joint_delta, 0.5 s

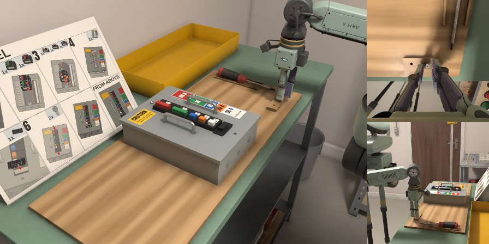R joints 109 103 -74 116 -71 99 14, 497 -312 47, 0 0 -100, -7 -100 0, 20. Torso joints 581. Base. Camera 300 608 548, 42 -71 -56, -86 -50 0

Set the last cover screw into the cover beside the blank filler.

R500500500500500500500487
